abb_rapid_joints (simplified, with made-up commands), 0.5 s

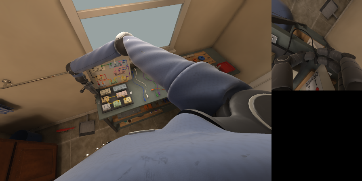R joints 78 -7 -114 67 -69 -7 136, 741 201 862, 4 -9 -100, 86 50 -1, 6, tips 0 -17 159, 15 10 160, -15 13 161. Torso joints 933. Base. Head -19 58. Camera 123 -24 1734, 49 -17 -85, -33 -94 0
MoveAbsJ [77.6,-6.6,-113.8,67.1,-68.9,-6.8,135.7], v10, fine, tool0;
g_MoveTo 6.3;
Set_thumb [0.0,-17.2,158.5];
Set_index [15.2,10.0,160.4];
Set_middle [-15.2,13.2,160.7];
Set_torso [933.4];
Set_base [0.0,0.0,0.0];
Set_head [-19.2,58.2];

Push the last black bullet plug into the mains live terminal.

MoveAbsJ [77.5,-6.5,-113.8,67.1,-68.9,-6.8,135.8], v10, fine, tool0;
g_MoveTo 0.0;
Set_thumb [0.0,-2.1,150.2];
Set_index [15.2,-1.7,153.8];
Set_middle [-15.2,-0.2,153.7];
Set_base [0.0,0.1,0.0];
